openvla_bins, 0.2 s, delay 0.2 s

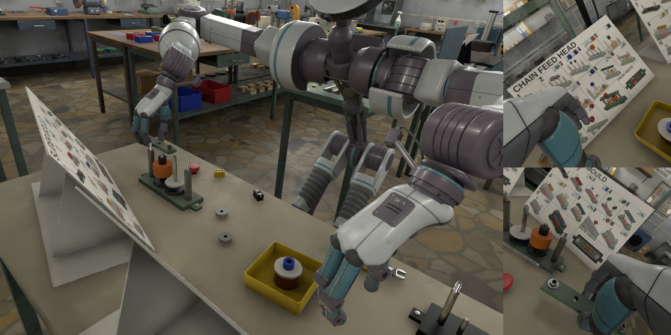R -310 -88 1087, -7 88 47, -67 31 -68, 24, tips 21 35 153, 30 79 155, 6 80 155. L 142 174 479, -7 88 48, 84 -21 51, 61, tips 21 -17 153, 30 -98 155, 6 -98 155. Base. Camera 514, 7 -88 -47

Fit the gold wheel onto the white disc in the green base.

128 128 128 128 128 128 20 128 128 128 128 128 128 128 128 128 143 146 97 130 108 117 130 128 128 128 128 128 128 128 128 128 128 128 128
